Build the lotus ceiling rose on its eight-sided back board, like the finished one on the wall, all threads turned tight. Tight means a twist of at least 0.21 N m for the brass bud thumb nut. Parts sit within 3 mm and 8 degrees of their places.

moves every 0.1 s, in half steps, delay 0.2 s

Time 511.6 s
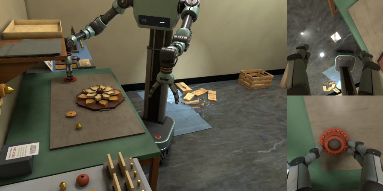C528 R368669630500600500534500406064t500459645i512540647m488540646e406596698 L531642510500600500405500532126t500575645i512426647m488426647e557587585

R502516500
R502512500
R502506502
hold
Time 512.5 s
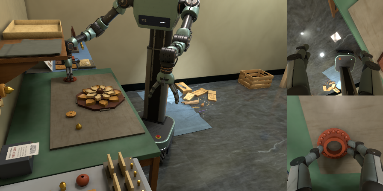C528 R368673629500600499534500406058t500462646i512539647m488537646e408598697 L531642510500600500405500532126t500575645i512426647m488426647e557587585

Ri500495500m500501500
Rt500505499i500499500m500498500
Rt500512498i500498499m500495499
R501498504t500517497i500494499m500491499
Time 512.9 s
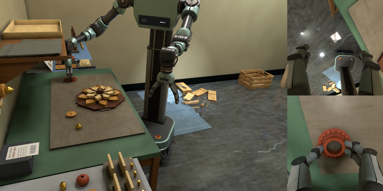C528 R368673629500600500534500406051t500462646i512531647m488531647e408598697 L531642510500600500405500532126t500575645i512426647m488426647e557587585

R502488502i500492499m500490498
R507476495
R523470481500498500500i500490498
R543474464500496500500m500489498
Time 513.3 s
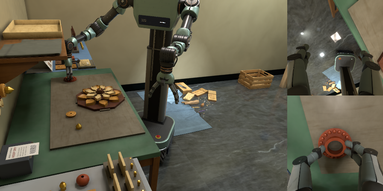C528 R368672629500600500534500406048t500467646i512532647m488531647e408598697 L531642510500600500405500532126t500575645i512426647m488426647e557587585

R567476441500494500500
R586478421500494500500
R593476414502494500500
R595470410500494500500
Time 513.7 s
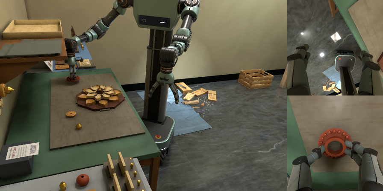C528 R378667620500600500537500407048t500467646i512532647m488531647e411601693 L531642510500600500405500532126t500575645i512426647m488426647e557587585

R595462410500494500500
R595456412500492500500
R595450412500492500500
R597448411500494500500
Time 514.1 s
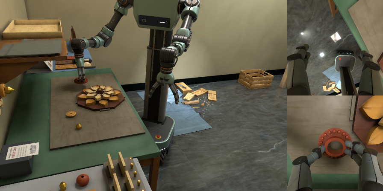C528 R399661600500600500541500409048t500467646i512532647m488531647e425611677 L531642510500600500405500532126t500575645i512426647m488426647e557587585

R595450410500494500500
R595454412500492500500
R593468416500492500500
R586484421500494500500
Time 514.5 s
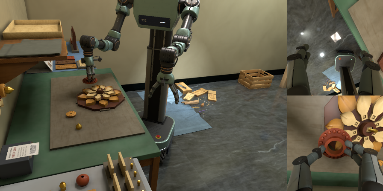C528 R419650580500600500546500411048t500467646i512532647m488531647e442613656 L531642510500600500405500532126t500575645i512426647m488426647e557587585

R565502440498496500500
R541516463
R518526484
R505526497
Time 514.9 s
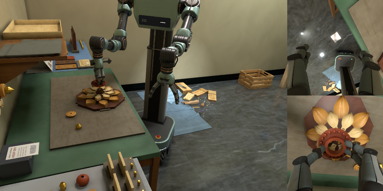C528 R436648565500600501550501413048t500467646i512532647m488531647e457608640 L531642509500600500405500532126t500575645i512426647m488426647e557587585

R500524502
R500516502
R500508502
hold
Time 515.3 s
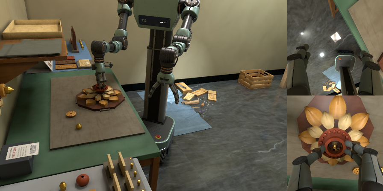C528 R437654564500600500550500413048t500467646i512532647m488531647e459607639 L531642510500600500405500532126t500575645i512426647m488426647e557587586

hold
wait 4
R499498504
R497498504
hold
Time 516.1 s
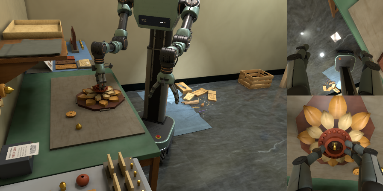C528 R437655564500600500550500413048t500467646i512532647m488531647e459607640 L531642510500600500405500532126t500575645i512426647m488426647e557587585

hold
R502498502
hold
R500500502
R498504502
R498506502
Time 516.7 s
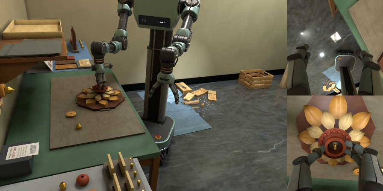C528 R437655564500600500550500413048t500467646i512532647m488531647e459607640 L531642510500600500405500532126t500575645i512426647m488426647e557587585

R500508502
R502510502
R502510502
R502508502
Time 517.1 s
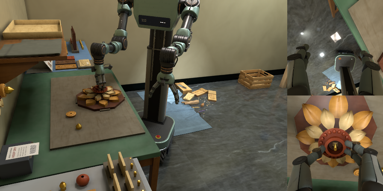C528 R436657564500600500550500413048t500467646i512532647m488531647e458608640 L531642510500600500405500532126t500575645i512426647m488426647e557587585

R500508502
R500510502500498500500
R500510502
R502508502
